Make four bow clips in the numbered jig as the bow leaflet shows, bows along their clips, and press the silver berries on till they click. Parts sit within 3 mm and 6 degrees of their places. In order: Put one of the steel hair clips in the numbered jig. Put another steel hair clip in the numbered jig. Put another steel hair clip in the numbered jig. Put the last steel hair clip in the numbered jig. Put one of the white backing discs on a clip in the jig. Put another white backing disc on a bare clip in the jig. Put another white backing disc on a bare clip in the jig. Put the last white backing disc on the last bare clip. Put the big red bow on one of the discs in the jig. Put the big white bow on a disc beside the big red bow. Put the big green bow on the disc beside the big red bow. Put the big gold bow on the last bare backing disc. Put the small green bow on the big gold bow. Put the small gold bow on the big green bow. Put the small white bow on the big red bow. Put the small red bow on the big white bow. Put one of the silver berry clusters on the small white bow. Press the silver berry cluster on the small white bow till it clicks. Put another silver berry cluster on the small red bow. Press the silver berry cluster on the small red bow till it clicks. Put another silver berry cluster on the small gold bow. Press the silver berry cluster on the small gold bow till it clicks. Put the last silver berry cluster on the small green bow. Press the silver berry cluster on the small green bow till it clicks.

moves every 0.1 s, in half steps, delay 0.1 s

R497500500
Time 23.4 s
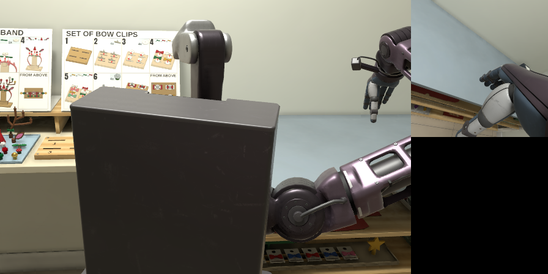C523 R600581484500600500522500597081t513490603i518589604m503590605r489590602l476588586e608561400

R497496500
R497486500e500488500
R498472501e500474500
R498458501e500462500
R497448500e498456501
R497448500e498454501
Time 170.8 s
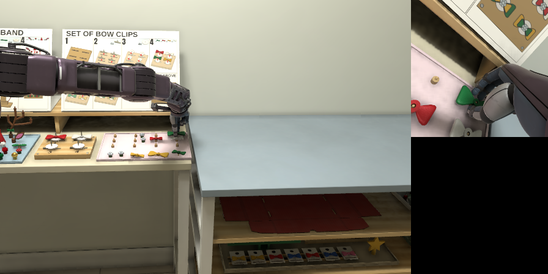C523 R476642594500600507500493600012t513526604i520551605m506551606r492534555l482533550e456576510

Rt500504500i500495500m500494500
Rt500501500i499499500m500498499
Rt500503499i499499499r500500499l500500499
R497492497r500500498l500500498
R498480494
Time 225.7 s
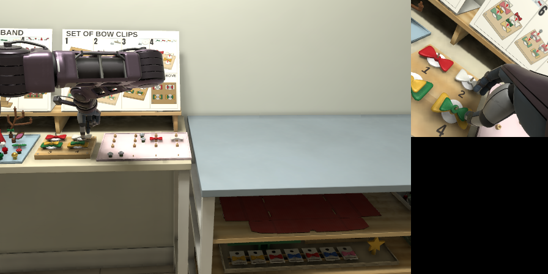C523 R409632564491600498492502600028t512519605i520558606m505561605r492534555l482533550e464562501

R601504528502498496500t500499500m500499500
R601506528502498496500t501506499i499495499m500497499r500500499e510478481
R603506527502496493500t500502500i500499500m500498500r499500500e507476489
R603504527t501507499i500497499m500496499r500500499e505486491
R603504527502498493500t500499500i500502500m500500501r500500501e505500491
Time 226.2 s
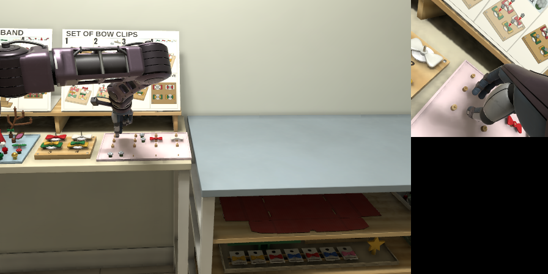C523 R434634571494600498489501599019t513524604i520554605m505556605r492534555l482533550e467557496

R601506525m500501500e504516489
R600504527502496496500e502526496
R600504527502496496500e497528503
R598504528502496496500e492534509
R591504526501498494500
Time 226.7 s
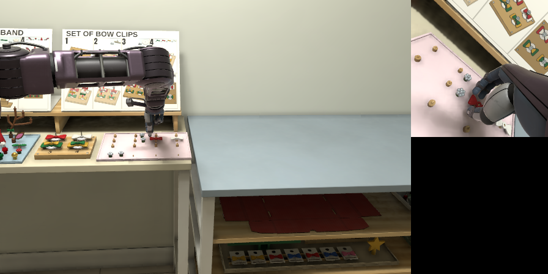C523 R460635578498600500487500599021t513523604i520556605m505556605r492534556l482533550e466563497

R579506520502498496500
R562502516502498496500
R546502512
R524500507
hold
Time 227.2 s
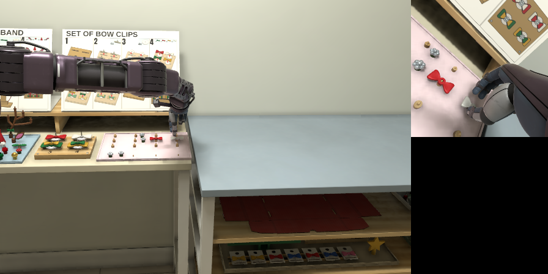C523 R477636583500600500485500599021t513523604i520556605m505557605r492534556l482533550e463570501

hold
hold
hold
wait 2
R496496498
hold
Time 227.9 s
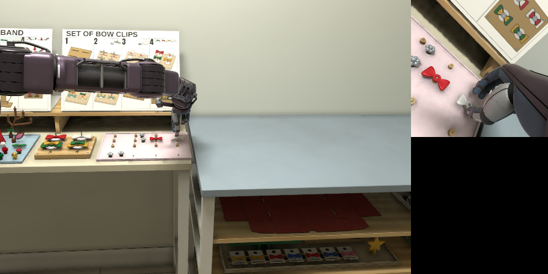C523 R478636583500600500485500599021t513523604i520556605m505557605r492534556l482533550e463570501

hold
hold
R500514500
R500526500
R497530500
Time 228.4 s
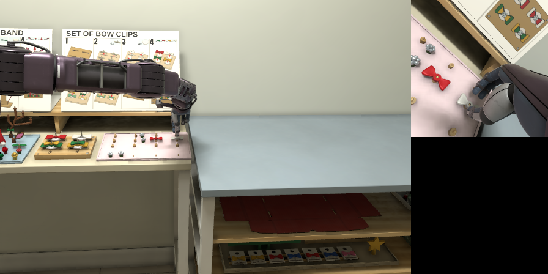C523 R478639583500600500485500599021t513523604i520556605m505557605r492534556l482533550e462572502

R499520498
hold
hold
R497498500
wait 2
Rt500504500i500496500m500496500
hold
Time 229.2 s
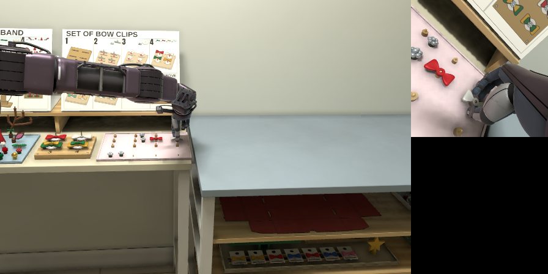C523 R478642583500600500486500599021t513523604i520556605m505556605r492534556l482533550e461574503

Rt500504500i500496500m500495500
Rt500503500i500496500m500495500
Rt500503500i500496500m500495500
Rt500503500i500496500m500495500
Rt499500500i501500500m500499500
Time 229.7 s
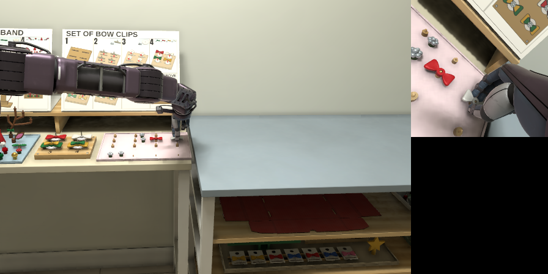C523 R478642583500600500486500599010t513527604i520550605m505549605r492534556l482533550e461574503

Rt500503499i500500499r500500498l500500499
R496492498m500500499
R496482498t501505499i499498500m500498499r500500498l500500498
R499474498t500503499m500497499r500500498
R499472498
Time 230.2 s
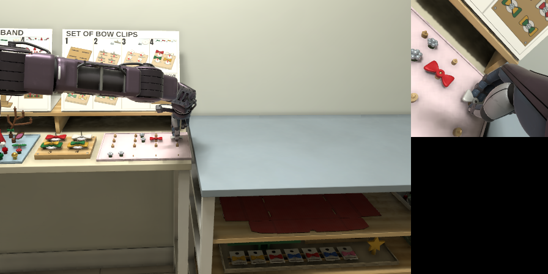C523 R478640583500600500485500599009t513528604i520550605m505549605r492534554l482533548e462572502

R499476498
hold
hold
hold
R470494499
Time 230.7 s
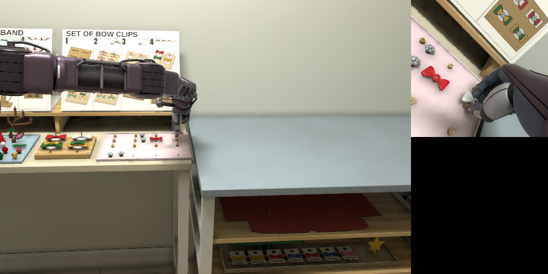C523 R478636583500600500486500599009t513527604i520549606m506549605r492534553l482533548e463571501

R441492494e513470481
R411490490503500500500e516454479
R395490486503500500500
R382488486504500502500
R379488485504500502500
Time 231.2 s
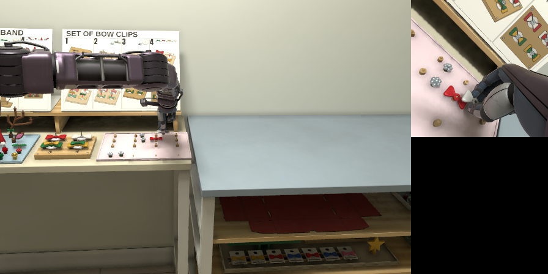C523 R460635581500600502485498599009t513527604i520549606m506549605r492534553l482533548e465560499

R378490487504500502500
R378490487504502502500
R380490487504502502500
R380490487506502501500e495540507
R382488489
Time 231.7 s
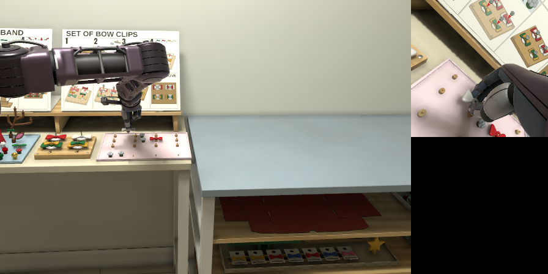C523 R431632578499600505486495599006t513529604i519548605m505548605r492534553l482533548e464562501

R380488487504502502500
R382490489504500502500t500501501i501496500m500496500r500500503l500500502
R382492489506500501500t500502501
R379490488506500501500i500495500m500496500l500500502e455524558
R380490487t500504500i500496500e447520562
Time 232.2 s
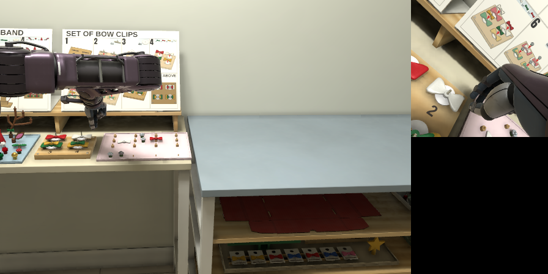C523 R402630575499600509487491599000t513531604i520545605m505544605r492534555l482533549e457569511

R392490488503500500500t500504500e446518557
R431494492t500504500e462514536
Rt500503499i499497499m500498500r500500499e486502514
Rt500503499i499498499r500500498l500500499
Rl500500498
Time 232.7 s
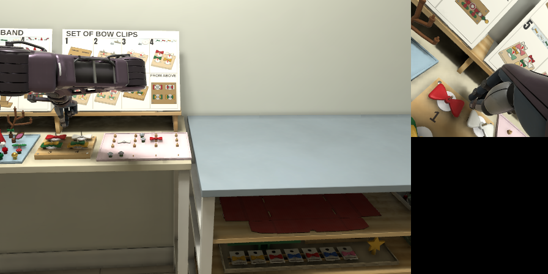C523 R384628573499599511487489599000t513534605i520542605m506542605r492534555l482533550e449571519

Rr500500498
hold
R514500499500498500500t500501499i500501500m500501499
R540500498499496498500t500495500i500507501m500507500r500500501l500500501
R571498498497492500500t500490500i500512500m501513500r500500502
